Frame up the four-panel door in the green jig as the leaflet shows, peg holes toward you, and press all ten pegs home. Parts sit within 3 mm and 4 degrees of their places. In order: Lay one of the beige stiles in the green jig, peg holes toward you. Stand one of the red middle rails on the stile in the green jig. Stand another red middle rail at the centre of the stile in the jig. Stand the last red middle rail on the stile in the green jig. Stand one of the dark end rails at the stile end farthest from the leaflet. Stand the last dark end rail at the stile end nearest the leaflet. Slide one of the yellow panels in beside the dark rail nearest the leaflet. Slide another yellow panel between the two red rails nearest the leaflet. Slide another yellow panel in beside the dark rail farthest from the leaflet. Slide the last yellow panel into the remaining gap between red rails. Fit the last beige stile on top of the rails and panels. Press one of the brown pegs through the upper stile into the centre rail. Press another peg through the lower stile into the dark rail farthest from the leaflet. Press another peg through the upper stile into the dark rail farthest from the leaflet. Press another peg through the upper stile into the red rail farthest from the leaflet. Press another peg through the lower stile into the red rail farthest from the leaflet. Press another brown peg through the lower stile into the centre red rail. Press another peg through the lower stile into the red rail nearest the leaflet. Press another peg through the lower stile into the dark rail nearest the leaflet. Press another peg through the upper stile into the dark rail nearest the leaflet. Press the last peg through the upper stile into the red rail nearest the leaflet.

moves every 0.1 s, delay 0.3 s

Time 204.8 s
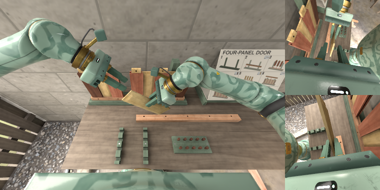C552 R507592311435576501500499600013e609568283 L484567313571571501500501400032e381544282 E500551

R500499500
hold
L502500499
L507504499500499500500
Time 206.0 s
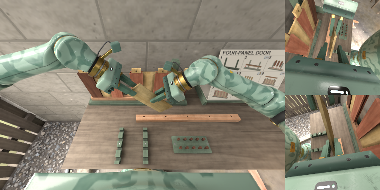C552 R509589312429571500500500600013e612568281 L493575312571571501501501400032e387546287 E500551

L499499499500500500468
L500499500
hold
hold
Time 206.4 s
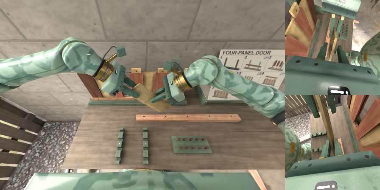C552 R509589312429571500500500600013e612568281 L495577312571571501501501400032e389548289 E500551

hold
hold
R500500499500500500522
hold
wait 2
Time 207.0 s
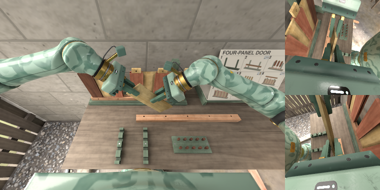C552 R509589312429570500500500600013e612568281 L495577312571571501501501400013e389547289 E500551

R504496500
R510489500
R521483499500500499500 L498494500500500501500
R534480497500500497500 L496485501500500504500
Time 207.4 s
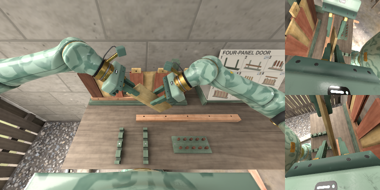C552 R509589311429570500500500600035e612568281 L495577312570571501501501400013e389547289 E500551

R543486495500500493500 L493474503500500509500
R550499494500500489500 L489462505500500513500
R552509493500500487500 L486455508500500515500
R552514492499499486500 L485453510500500516500
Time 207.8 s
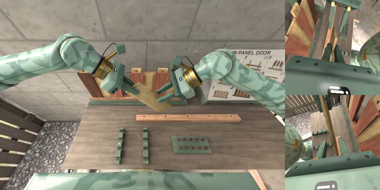C552 R518583311430572500500500600035e618563277 L495575313569573501501501400013e389545289 E500551

R552515492499499486500 L485455514500500517500
R553515492500500485500 L484458520501500517500
R553515492500500485500 L483463527501500518500
R551514492500500486500 L483470534501500518500
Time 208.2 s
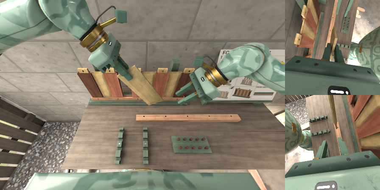C552 R539585309444583500500500600035e627555266 L489557316552586501501500400013e394528292 E500551

R546512494500500487500 L483476541500500518500
R536510495499500490500 L483481545500500518500
R523506497499500493500 L484486546501500517500
R510502498 L486491545502500514500
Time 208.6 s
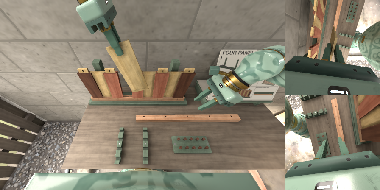C552 R561591306461592501500499600035e634549254 L482542327528596501500501400013e406509293 E500551

L490497539502500510500
L494503530
L497504520501500502500
hold
